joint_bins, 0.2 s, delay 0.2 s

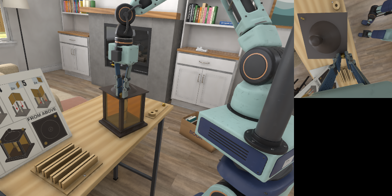R joints 8 38 60 109 140 -57 133, 393 282 1005, 1 1 -100, -88 -47 -1, 17. Torso joints 405. Base. Camera -228 571 1277, 77 -51 -39, -52 -85 8

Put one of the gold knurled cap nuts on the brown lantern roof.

128 128 128 128 128 128 128 52 128 128 128 128
